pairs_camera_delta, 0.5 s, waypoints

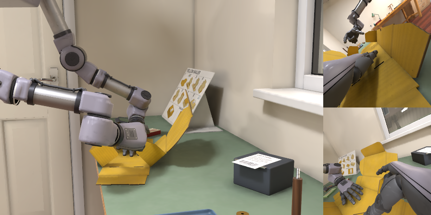R -95 95 1147, -14 35 93, 96 -19 22, 71, tips 15 -12 123, 26 104 124, 5 44 75, -11 40 66, -27 38 60. L -112 194 1419, 3 100 -8, 2 7 100, 30, tips 56 -104 74, 30 -143 97, 5 -155 100, -20 -145 97, -44 -121 87. Base. Camera 1180, -1 -99 -16

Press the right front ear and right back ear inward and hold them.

R: position x=+21 y=-9 z=+32 rotation rx=+23.8 ry=+11.2 rz=+20.5 thumb thumb_x=+0 thumb_y=+0 thumb_z=+0 index index_x=+0 index_y=+0 index_z=+0 middle middle_x=+0 middle_y=+0 middle_z=+0 ring ring_x=+0 ring_y=+0 ring_z=+0 little little_x=+0 little_y=-1 little_z=-1 | L: position x=-3 y=+12 z=+12 rotation rx=+5.6 ry=-1.1 rz=+0.7 grip=-15 index index_x=-1 index_y=+12 index_z=+11 middle middle_x=+0 middle_y=+30 middle_z=+24 ring ring_x=+1 ring_y=+4 ring_z=+4 little little_x=+0 little_y=-2 little_z=-3 | base forward=+0 left=+0 turn_left=+0.0
